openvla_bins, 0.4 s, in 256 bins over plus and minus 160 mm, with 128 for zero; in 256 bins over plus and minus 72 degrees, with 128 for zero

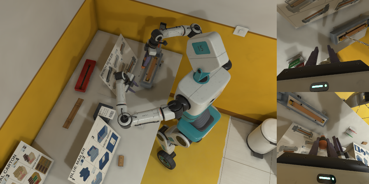R 48 -212 1862, -28 59 76, 7 80 -60, 29. L -25 -26 1919, 37 30 88, 46 -88 10, 40. Base. Camera 1788, 4 -50 -87

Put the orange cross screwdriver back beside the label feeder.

97 161 100 103 114 169 0 88 109 74 143 135 83 80 128 128 128
